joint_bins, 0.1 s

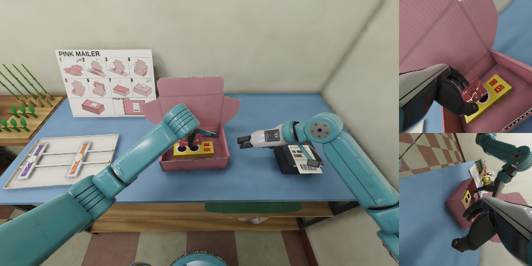R joints 28 37 -20 110 67 -71 -68, 493 -191 103, 44 3 -90, 1 100 4, 60, tips 15 9 124, 22 85 125, 4 84 126. L joints 46 7 -49 97 4 -94 52, 531 33 94, -1 0 -100, -100 -6 1, 48, tips 15 -14 124, 21 -77 125, 4 -78 125. Torso joints 283. Base. Head 0 50. Camera 155 0 574, 64 0 -76, 0 -100 0

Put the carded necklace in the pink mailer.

128 128 128 128 128 128 128 161 128 128 128 128 128 128 128 128 128 126 126 126 119 125 137 130 89 128 128 128 128 128 128 128 128 128 128 128 128 128 128 128
